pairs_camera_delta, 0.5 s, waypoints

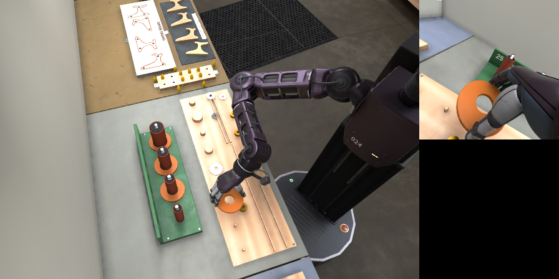R 62 195 959, 6 73 68, -95 25 -19, 81, tips 13 -12 103, 17 85 105, 3 86 105, -10 81 102, -24 80 90. Base. Camera 1028, 1 -52 -85

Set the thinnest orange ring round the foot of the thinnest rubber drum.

position x=-147 y=-4 z=-63 rotation rx=+0.0 ry=+14.3 rz=+24.8 grip=-10 thumb thumb_x=+0 thumb_y=+10 thumb_z=+3 index index_x=+0 index_y=-8 index_z=+1 middle middle_x=+0 middle_y=-1 middle_z=+0 ring ring_x=+0 ring_y=-1 ring_z=+0 little little_x=+0 little_y=+0 little_z=+0 | base forward=+0 left=+0 turn_left=+0.0
